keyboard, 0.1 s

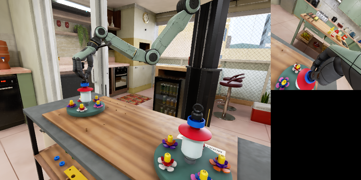R -275 128 739, 1 100 0, -68 0 -74, 0, tips 20 49 147, 30 65 148, 7 65 148, -13 48 76. Base. Camera 345, 1 26 96, 100 -3 0

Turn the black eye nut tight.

> s1 e4
